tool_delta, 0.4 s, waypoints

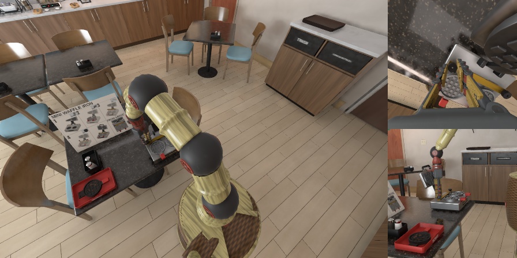R -325 868 529, -1 100 0, 43 1 90, 25. Camera 1732, 0 81 59, 100 0 0

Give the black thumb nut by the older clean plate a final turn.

R500503500500500510515
